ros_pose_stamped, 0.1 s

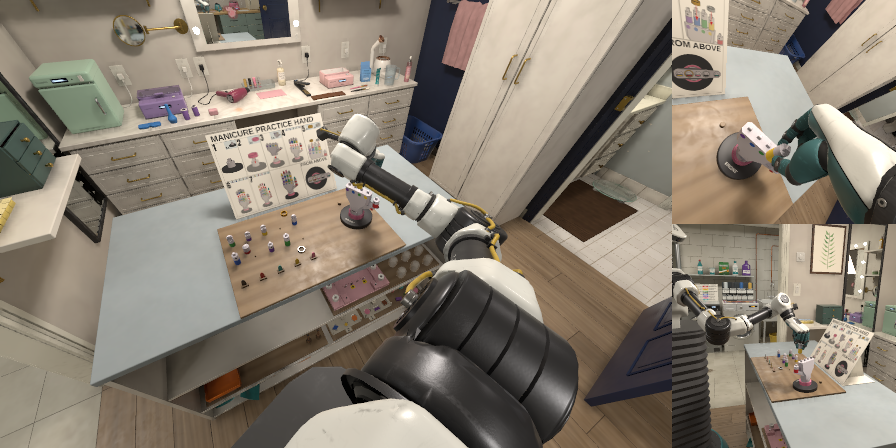R 414 -589 211, 0 0 -100, 32 -95 0, 4, tips 15 34 124, 16 60 125, 7 45 62, -10 43 56, -22 42 51. Base. Head -48 46. Camera 54 -66 677, 45 -51 -73, -74 -67 1
pose: {position: {x: 0.4142, y: -0.5889, z: 0.2105}, orientation: {x: -0.987, y: -0.160, z: -0.002, w: 0.000}}
gripper: {position: 0.0042}
thumb: {thumb_x: 0.0155, thumb_y: 0.0336, thumb_z: 0.1236}
index: {index_x: 0.0164, index_y: 0.0604, index_z: 0.1251}
middle: {middle_x: 0.0069, middle_y: 0.0454, middle_z: 0.0625}
ring: {ring_x: -0.0100, ring_y: 0.0432, ring_z: 0.0555}
little: {little_x: -0.0220, little_y: 0.0420, little_z: 0.0507}
base: {forward: 0.0000, left: 0.0000, turn_left: 0.000}
head: {pan: -0.836, tilt: 0.799}

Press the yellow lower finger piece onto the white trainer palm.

pose: {position: {x: 0.4002, y: -0.6149, z: 0.2039}, orientation: {x: -0.997, y: -0.074, z: 0.002, w: -0.002}}
gripper: {position: 0.0000}
thumb: {thumb_x: 0.0189, thumb_y: 0.0597, thumb_z: 0.1126}
index: {index_x: 0.0205, index_y: 0.0335, index_z: 0.1129}
middle: {middle_x: 0.0069, middle_y: 0.0450, middle_z: 0.0628}
ring: {ring_x: -0.0103, ring_y: 0.0426, ring_z: 0.0556}
little: {little_x: -0.0216, little_y: 0.0420, little_z: 0.0507}
base: {forward: 0.0000, left: 0.0001, turn_left: 0.000}
head: {pan: -0.833, tilt: 0.799}
